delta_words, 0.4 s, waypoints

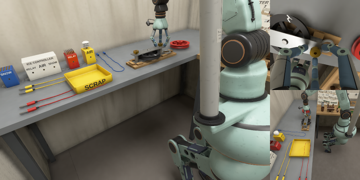R 136 291 988, 0 100 -1, 94 0 35, 44, tips 0 -30 146, 26 15 146, -26 15 147. Base. Camera 1180, -4 53 85, 100 8 0

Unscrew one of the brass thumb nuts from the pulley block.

R right 0 cw 51 close 11t500507501i494497501m505497500 B500500500
